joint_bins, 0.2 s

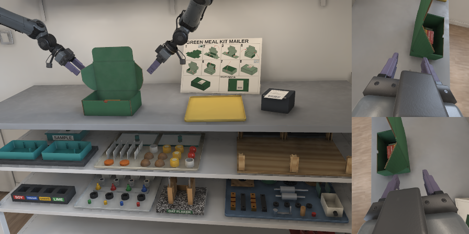R joints 23 48 -53 81 -54 10 8, 392 -200 182, 1 70 -71, 100 -1 0, 64. L joints 25 46 -57 81 -52 10 10, 395 175 182, 0 -71 -71, -100 0 0, 64. Torso joints 783. Base. Camera -1118 -590 534, 91 18 -36, 16 -98 -6

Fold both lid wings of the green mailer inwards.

124 124 129 136 133 119 135 175 131 122 126 128 127 123 129 173 128 128 128 128
